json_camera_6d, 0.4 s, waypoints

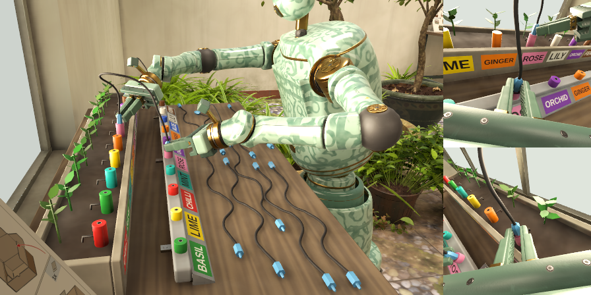R -271 -87 1068, -43 73 -53, -87 -19 45, 12. L -129 -5 1000, -89 19 41, 33 -34 88, 13. Base. Camera 437, 1 -93 -37
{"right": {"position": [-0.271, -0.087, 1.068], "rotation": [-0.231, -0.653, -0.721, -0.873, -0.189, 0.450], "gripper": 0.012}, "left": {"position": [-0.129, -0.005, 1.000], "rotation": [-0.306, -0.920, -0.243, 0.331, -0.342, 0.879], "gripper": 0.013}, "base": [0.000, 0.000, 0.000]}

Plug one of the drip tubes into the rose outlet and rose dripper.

{"right": {"position": [-0.270, -0.089, 1.067], "rotation": [-0.230, -0.659, -0.716, -0.873, -0.185, 0.451], "gripper": 0.000}, "left": {"position": [-0.128, -0.006, 0.999], "rotation": [-0.305, -0.920, -0.245, 0.333, -0.344, 0.878], "gripper": 0.000}, "base": [0.000, 0.000, 0.000]}
